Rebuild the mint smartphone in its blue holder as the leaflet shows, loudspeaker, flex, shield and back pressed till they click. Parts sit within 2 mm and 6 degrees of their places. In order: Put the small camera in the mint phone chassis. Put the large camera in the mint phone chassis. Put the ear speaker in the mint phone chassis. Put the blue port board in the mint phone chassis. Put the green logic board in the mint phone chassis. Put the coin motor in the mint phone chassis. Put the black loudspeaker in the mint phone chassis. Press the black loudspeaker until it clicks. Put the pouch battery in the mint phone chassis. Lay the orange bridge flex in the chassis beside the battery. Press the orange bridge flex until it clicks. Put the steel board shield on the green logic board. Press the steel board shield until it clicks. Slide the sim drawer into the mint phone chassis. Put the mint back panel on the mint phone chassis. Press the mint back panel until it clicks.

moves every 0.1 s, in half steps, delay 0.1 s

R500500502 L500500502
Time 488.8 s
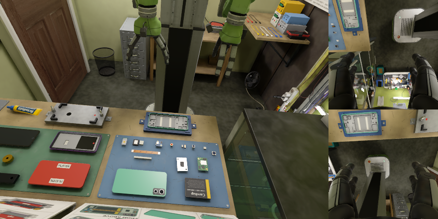C545 R490584407501600498400502507126t518426647i518574647m482574647r482426647e479549479 L561584404497600498512503599126t518574647i518426647m482426647r482574647e578551475

R484502501499502504500
R431508501495510519500
R363510507491520538500e499516525
R329506522493524550500
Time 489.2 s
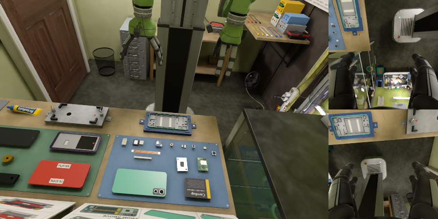C545 R476585407488599495402489515126t518426647i518574647m482574647r482426647e479551482 L561584404497600498512503599126t518574647i518426647m482426647r482574647e578551475

R355498531496520545500 L498498502
R419494523499512529500
hold
hold
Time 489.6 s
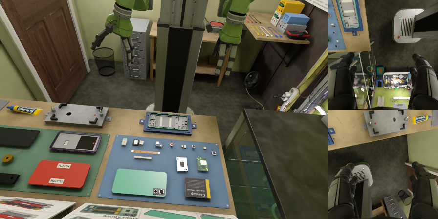C545 R455585411467594496408469524126t518426647i518574647m482574647r482426647e479552486 L561584404497600498512503599126t518574647i518426647m482426647r482574647e578551475

hold
hold
L502500502
L504502501499500496500
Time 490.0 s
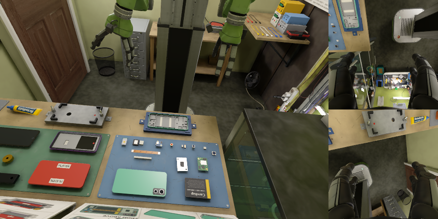C545 R455585411467594496408468524126t518426647i518574647m482574647r482426647e479552486 L561584404497600498512503599126t518574647i518426647m482426647r482574647e578551475

L512506500499502492500
L520512498498504488500
L528516497497506484500
L536518495496508480500e501502508
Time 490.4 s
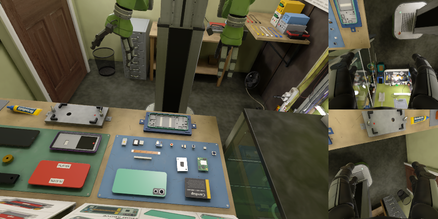C545 R455585411467594496408468524126t518426647i518574647m482574647r482426647e479552486 L565586403505600496515503599126t518574647i518426647m482426647r482574647e578552475

L541518492496510476500e502500510
L547520491494510471500e504504509
L553520490494512467500e504510511
Re500498500 L558518485493516463500e505510513
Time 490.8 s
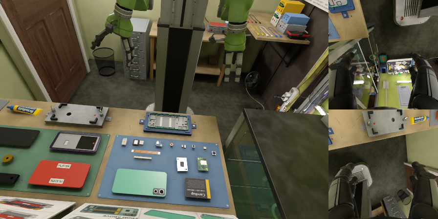C545 R455585411467594496408468524126t518426647i518574647m482574647r482426647e479552486 L574590401521597493522503598126t518574647i518426647m482426647r482574647e579553476

L561514480490520459500
L560508474490524455500e507512515
L557502469489526453500e507510517
L555496465486530450500
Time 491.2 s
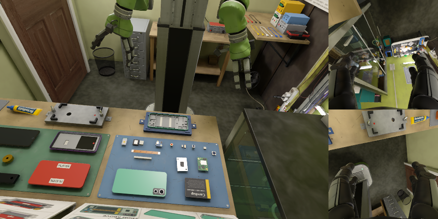C545 R455585411467594496408468524126t518426647i518574647m482574647r482426647e479552486 L588592396547586482537500593126t518574647i518426647m482426647r482574647e580555479

L547490459486536448500e510512522
Re500498500 L534484453486540448500e512510522
Re500496500 L519480450486544448500e512510522
L502480447486550446500
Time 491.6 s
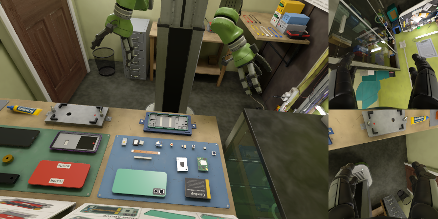C545 R455585411467594496408468524126t518426647i518574647m482574647r482426647e479551486 L597589385568559456561488578126t518574647i518426647m482426647r482574647e582558484

L481480443486556446500
L457482443486562448500e517510525
L434488449488566449500e519504527
L411500460490570449500
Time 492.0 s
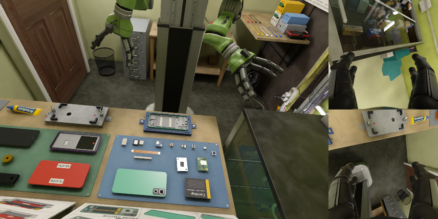C545 R455585411467594496408468524126t518426647i518574647m482574647r482426647e479551486 L591585373562532428578470554126t518574647i518426647m482426647r482574647e584560487

L391512472493574450500
L375516483495578452500
L366510489495580452500
L364490491491576451500
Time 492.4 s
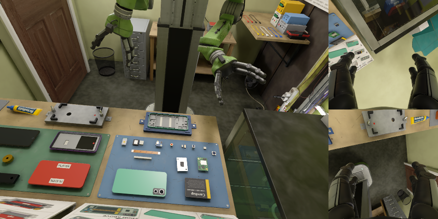C545 R455585411467594496408468524126t518426647i518574647m482574647r482426647e479551486 L563586366518511402578438507126t518574647i518426647m482426647r482574647e589563492

L366466491485572450500
L372448489480568447500
L383442494475564444500
L394450500474558440500
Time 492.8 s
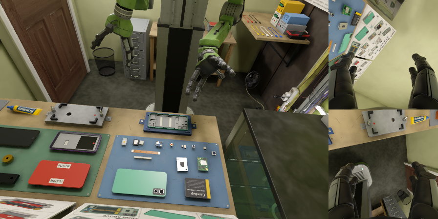C545 R455585411467594496408468524126t518426647i518574647m482574647r482426647e479551486 L535577364473500404547413487126t518574647i518426647m482426647r482574647e588564492

L406466508476554437500
L421482515480550435500
L438498518481546432500
L455514519483544432500
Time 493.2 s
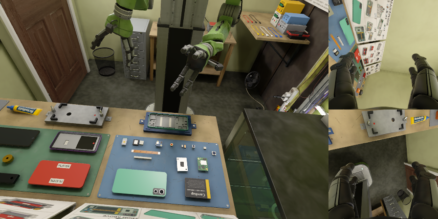C545 R455585411467594496408468524126t518426647i518574647m482574647r482426647e479551486 L517574367442507419497400493126t518574647i518426647m482426647r482574647e585564488

L473526517485540432500
L491534516489534433500
L508542513491530432500
L524546510496526434500
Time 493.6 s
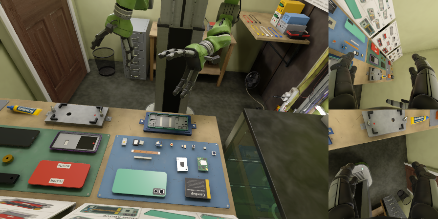C545 R455585411467594496408468524126t518426647i518574647m482574647r482426647e479551486 L514582371432532434450414508126t518574647i518426647m482426647r482574647e582563485

L538544507498524437500
L550542507499520439500
L558540507501516443500
L564534506504512446500
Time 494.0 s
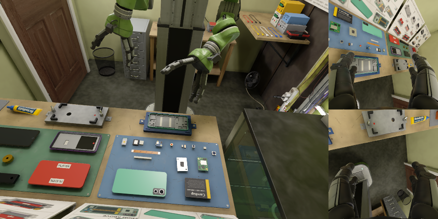C545 R455585411467594496408468524126t518426647i518574647m482574647r482426647e479551486 L524592372444559443420443519126t518574647i518426647m482426647r482574647e580560482

L568528506505510448500
L570524505505508452500
L568520506506506456500
L564512506505506462500
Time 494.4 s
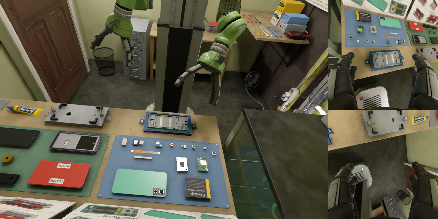C545 R455585411467594496408468524126t518426647i518574647m482574647r482426647e479551486 L539598373464577448407473524126t518574647i518426647m482426647r482574647e580558480

L560508505506504466500
L554504506507502470500
L546502506505500475500
L538500505504500479500
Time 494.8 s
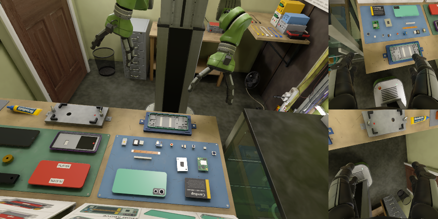C545 R455585411467594496408468524126t518426647i518574647m482574647r482426647e479551486 L551600374479585452404491526126t518574647i518426647m482426647r482574647e579557479

L529500505503500485500
L519500505502500489500
L511500502
hold
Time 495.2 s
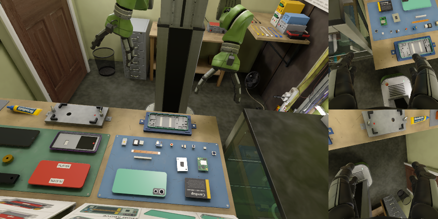C545 R455585411467594496408468524126t518426647i518574647m482574647r482426647e479551486 L556600375487588453403500526126t518574647i518426647m482426647r482574647e579556479

L500498502
hold
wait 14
L500480502e499500496
L500460502e498502490
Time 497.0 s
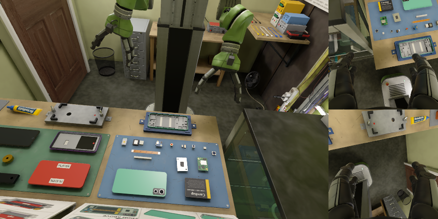C545 R455585411467594496408468524126t518426647i518574647m482574647r482426647e479551486 L556600375488588454403500526126t518574647i518426647m482426647r482574647e579556479

Re500500500 L500450500e497506484
L500452500502502500500
L500458500
L500468502
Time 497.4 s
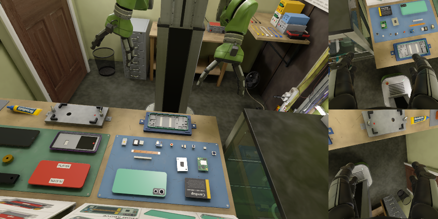C545 R455585411467594496408468524126t518426647i518574647m482574647r482426647e479551486 L556590375487588454404500526126t518574647i518426647m482426647r482574647e578556476

L500482502
hold
hold
hold
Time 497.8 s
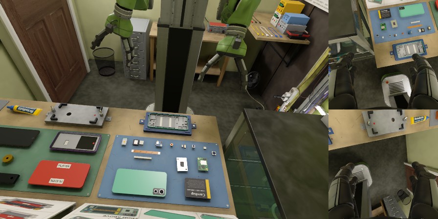C545 R455585411467594496408468524126t518426647i518574647m482574647r482426647e479551486 L556586375487588454404500526126t518574647i518426647m482426647r482574647e578555476

B502498501
B508491505
R498500500 B517482511
B526473517
B533465522
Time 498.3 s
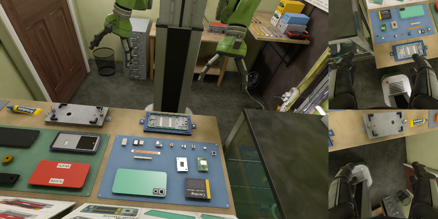C545 R453584406466594495408468522126t518426647i518574647m482574647r482426647e473551479 L555586373488588453403499524126t518574647i518426647m482426647r482574647e572555471

B539458526
B543455529
B546453530
B545453530
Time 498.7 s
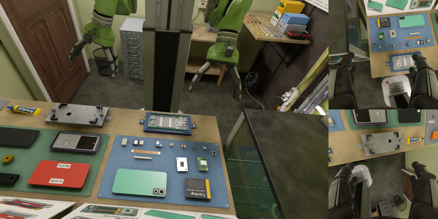C545 R440585383467594493406469515126t518426647i518574647m482574647r482426647e455551457 L544586358492588453401500517126t518574647i518426647m482426647r482574647e554555458

B543455528
B538460526
B533466522
B526473517
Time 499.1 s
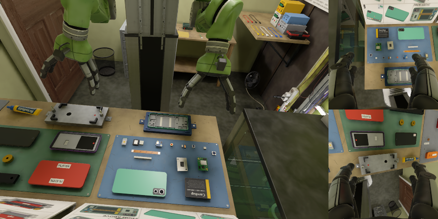C545 R430585359468594491405469507126t518426647i518574647m482574647r482426647e440551436 L536587342496588453400500509126t518574647i518426647m482426647r482574647e539555444

B517481511
B508491506
hold
hold
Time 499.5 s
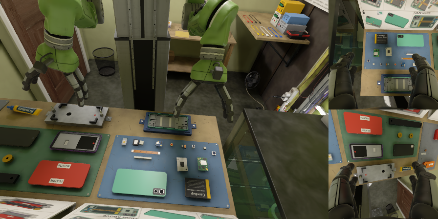C545 R427585351468594490405469505126t518426647i518574647m482574647r482426647e436551430 L534587336497588453400500506126t518574647i518426647m482426647r482574647e535555441

hold
hold
hold
hold
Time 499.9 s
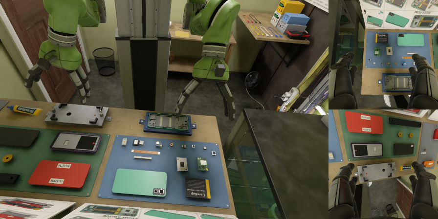C545 R429585352468594489405468505126t518426647i518574647m482574647r482426647e436551430 L535586338497588452400500506126t518574647i518426647m482426647r482574647e535555440

hold
hold
hold
Re500498500 L505518505e499514504
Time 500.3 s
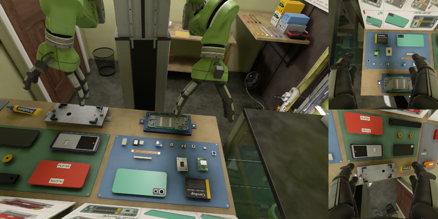C545 R428585351468594490405468505126t518426647i518574647m482574647r482426647e436551430 L534587337497588453400500506126t518574647i518426647m482426647r482574647e535555440

L507542507
L505564505
L503578504
L503580504
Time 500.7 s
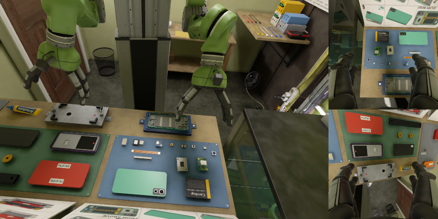C545 R428585351468594489405468505126t518426647i518574647m482574647r482426647e436551430 L535597338497588453400500506126t518574647i518426647m482426647r482574647e535560443

L503570504
L501556504498500500500
L501542504
L500522502
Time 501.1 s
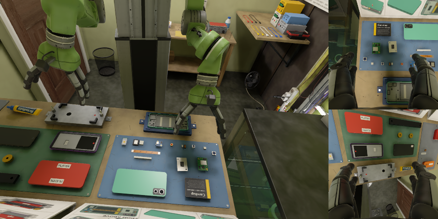C545 R428585351468594489405468505126t518426647i518574647m482574647r482426647e436551430 L536610338497588453400500506126t518574647i518426647m482426647r482574647e535563444

hold
hold
L498500502
Lt500497500i500503500m500503500r500497500
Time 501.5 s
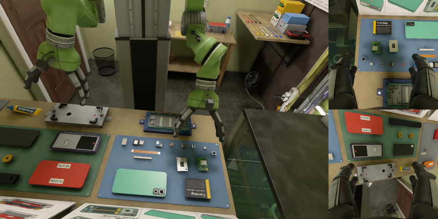C545 R428585351468594490405468505126t518426647i518574647m482574647r482426647e436551430 L536613338497588452400500506126t518574647i518426647m482426647r482574647e535563445

L500496500t500492500i500508500m500508500r500492500
L501492496t500488500i500512500m500512500r500488500
L501496494t500490500i500511500m500511500r500489500
L500504492t500492500i500511500m500511500r500489500
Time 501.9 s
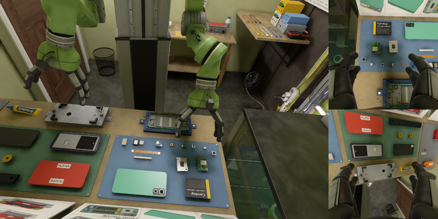C545 R428585352468594490405468505126t518426647i518574647m482574647r482426647e436551430 L536612337497588452400500506108t518562647i518438647m482438647r482562647e535563444

L501510494t500494500i500511500m500511500r500489500
L499514494t500495500i500511500m500511500r500489500
L499516496t500495500i500511500m500511500r500489500
L500516498t500493500i500511495m500511495r500489495
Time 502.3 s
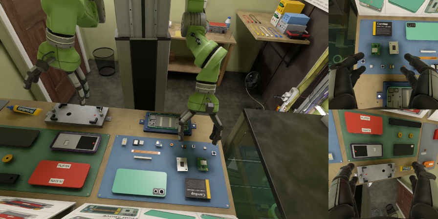C545 R428585351468594490405468505126t518426647i518574647m482574647r482426647e436551430 L536615336497588452400500506087t518554647i518452647m482452647r482548647e535564443

L500516498t500492499i500511490m500511490r500489490
L500518498t500491499i500512485m500512485r500488485
L500518498t500491495i500511489m500511489r500489489
L500516500t500491492i500511494m500511494r500489494
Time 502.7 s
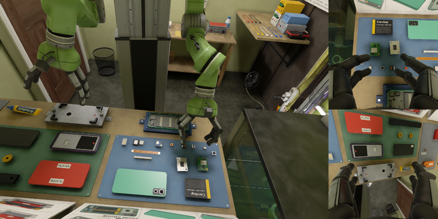C545 R428585351468594490405468505126t518426647i518574647m482574647r482426647e436551430 L536619335497588452400500506059t518543645i518468633m482468633r482532633e535565442

L500516500t500491488i500510498m500510498r500490498
L502516500t500489489i500510499m500510499r500490499
L500514500t500490492i500512499m500512499r500488499
L500512500t500492497i500505500m500505500r500495500
